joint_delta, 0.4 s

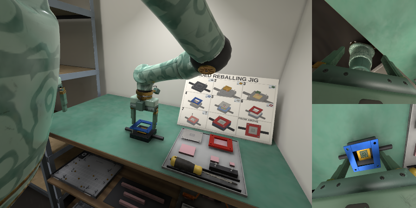R joints 42 51 -66 90 85 -87 90, 416 -328 879, 0 0 -100, -48 -87 0, 89. L joints 47 14 -64 92 89 -123 106, 408 45 952, 0 0 -100, 0 -100 0, 110. Torso joints 465. Base. Camera -174 -303 1190, 93 -12 -35, -11 -99 5

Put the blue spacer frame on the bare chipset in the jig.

R496494500489494508492492 B500500500
